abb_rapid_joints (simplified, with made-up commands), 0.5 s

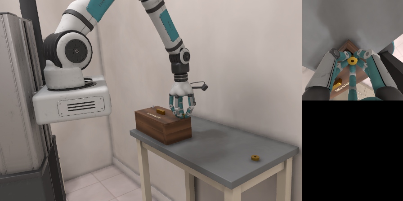R joints -29 37 112 0 31 -160, 485 237 116, 0 0 -100, -99 -16 0, 22, tips 0 -20 146, 18 -7 146, 11 15 146, -11 16 146, -18 -6 145. Torso joints 751. Base. Camera 136 -840 463, 19 95 -24, 97 -21 -8
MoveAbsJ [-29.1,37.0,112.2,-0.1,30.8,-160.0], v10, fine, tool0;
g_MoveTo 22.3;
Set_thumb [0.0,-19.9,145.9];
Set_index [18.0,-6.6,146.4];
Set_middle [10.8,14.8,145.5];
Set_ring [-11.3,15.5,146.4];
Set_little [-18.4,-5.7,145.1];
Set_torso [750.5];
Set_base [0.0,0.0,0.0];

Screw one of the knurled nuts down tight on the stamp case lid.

MoveAbsJ [-29.1,36.9,112.1,0.0,31.1,-106.9], v10, fine, tool0;
g_MoveTo 7.3;
Set_thumb [0.0,-11.4,141.4];
Set_index [4.9,-0.7,138.8];
Set_middle [4.4,5.7,139.8];
Set_ring [-3.3,3.6,138.7];
Set_little [-8.0,-3.2,139.8];
Set_base [-0.1,-0.1,0.0];
